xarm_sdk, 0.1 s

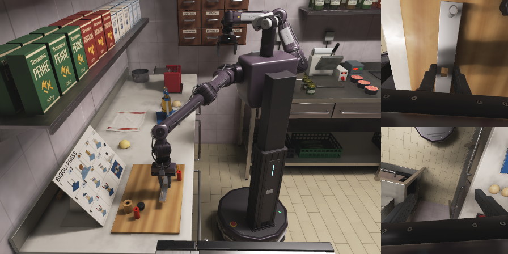R 437 74 431, 0 0 -100, 0 100 0, 110. L -293 677 57, 0 0 -100, 34 94 0, 29. Base. Camera -1294 823 973, 83 -23 -51, -28 -96 -2
right.set_servo_cartesian([437.2, 74.0, 430.6, -179.9, 0.0, 180.0])
right.set_gripper_position(850)
left.set_servo_cartesian([-292.6, 677.1, 57.0, 179.9, 0.0, 159.9])
left.set_gripper_position(222)
base.move(0.0, 0.0, 0.0)

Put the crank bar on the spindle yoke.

right.set_servo_cartesian([437.6, 73.2, 430.4, -179.9, -0.1, 180.0])
left.set_servo_cartesian([-261.0, 694.2, 88.6, 179.9, 0.0, 159.8])
left.set_gripper_position(0)
base.move(0.0, -0.1, 0.0)
